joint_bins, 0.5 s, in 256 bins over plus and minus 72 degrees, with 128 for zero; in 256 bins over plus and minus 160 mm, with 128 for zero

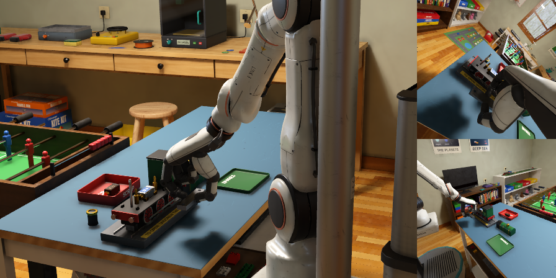R joints 38 -5 137 47 32 -104, 460 -195 860, 2 -12 -99, 98 18 0, 8, tips 25 44 154, 26 83 156, 9 64 90, -14 61 79, -31 59 72. Torso joints 423. Base. Camera -428 1000 1482, 55 -78 -30, -83 -56 -3

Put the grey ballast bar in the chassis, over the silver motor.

110 139 103 100 126 174 0 128 128 128 128 128 128 128 128 128 128 128 128 128 128 128 128 128 128 128
